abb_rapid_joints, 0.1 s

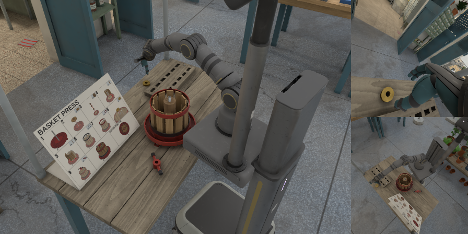R joints 3 60 -2 62 -29 27 46, 680 -75 106, -1 0 -100, 89 -46 -1, 62, tips 12 2 104, 18 77 105, 4 77 105. Torso joints 589. Base. Camera -390 820 1108, 49 -52 -70, -73 -69 0
MoveAbsJ [3.0,59.9,-2.0,62.4,-28.7,26.6,46.4], vmax, fine, tool0;
g_MoveTo 61.7;
Set_thumb [12.2,2.4,104.5];
Set_index [17.7,76.6,105.1];
Set_middle [3.6,76.7,104.8];
Set_torso [588.8];
Set_base [0.0,0.0,0.0];

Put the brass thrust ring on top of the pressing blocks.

MoveAbsJ [2.0,64.1,-3.9,61.4,-29.2,23.3,48.7], vmax, fine, tool0;
g_MoveTo 62.2;
Set_thumb [12.3,2.0,104.4];
Set_index [17.6,76.8,105.0];
Set_middle [3.6,77.0,104.8];
Set_base [0.0,-0.1,0.0];
